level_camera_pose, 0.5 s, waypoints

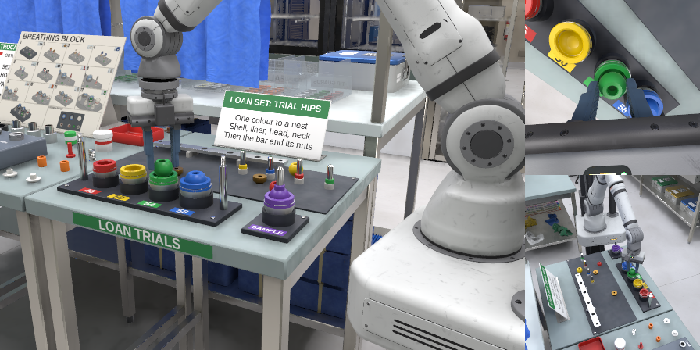R -181 282 903, 0 100 1, 92 0 38, 35. Camera 359, 1 32 95, 100 -2 0
R455570476500600501592500538035

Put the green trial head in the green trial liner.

R455574476500600501592500538028
